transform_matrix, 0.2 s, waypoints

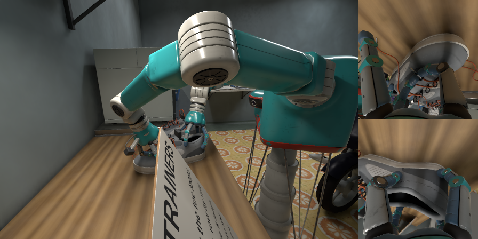R 372 196 62, 8 41 -91, -99 13 -3, 83, tips 0 -50 123, 56 0 123, 0 47 123, -56 0 123. L 464 312 69, -21 -38 -90, 74 54 -40, 3, tips 0 9 111, 96 0 109, 0 -7 111, -96 0 108. Base. Camera 207 803 364, 31 -90 -30, -95 -32 -3
right matrix: -0.104 -0.992 0.076 0.372 -0.902 0.127 0.413 0.196 -0.419 -0.026 -0.908 0.062; gripper: 0.083; thumb: 0.000 -0.050 0.123; index: 0.056 0.000 0.123; middle: 0.000 0.047 0.123; ring: -0.056 0.000 0.123
left matrix: -0.640 0.741 -0.205 0.464 0.750 0.543 -0.377 0.312 -0.168 -0.395 -0.903 0.069; gripper: 0.003; thumb: 0.000 0.009 0.111; index: 0.096 0.000 0.109; middle: 0.000 -0.007 0.111; ring: -0.096 0.000 0.108
base: 0.000 0.000 0.000

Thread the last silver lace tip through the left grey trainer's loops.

right matrix: -0.106 -0.992 0.075 0.373 -0.901 0.128 0.415 0.196 -0.421 -0.023 -0.907 0.061; gripper: 0.069; thumb: 0.001 -0.019 0.117; index: 0.004 0.001 0.109; middle: 0.010 0.001 0.107; ring: -0.020 0.001 0.118
left matrix: -0.640 0.740 -0.205 0.464 0.750 0.544 -0.377 0.312 -0.168 -0.395 -0.903 0.069; gripper: 0.000; thumb: 0.000 -0.001 0.104; index: 0.088 0.000 0.115; middle: 0.000 0.006 0.100; ring: -0.088 0.000 0.115
base: 0.001 0.000 0.000
